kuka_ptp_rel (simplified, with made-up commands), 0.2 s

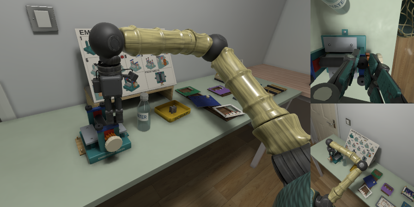R joints 130 45 73 108 -60 -94 -156, 646 -173 160, 0 0 -100, -57 82 0, 21. Torso joints 397. Base. Camera 395 201 458, 25 -83 -49, -95 -31 5

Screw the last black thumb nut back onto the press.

PTP_REL {A1 -0.10, A2 0.09, A3 -0.14, A4 0.17, A5 -0.16, A6 0.21, A7 0.00}
GRIP(12.6)
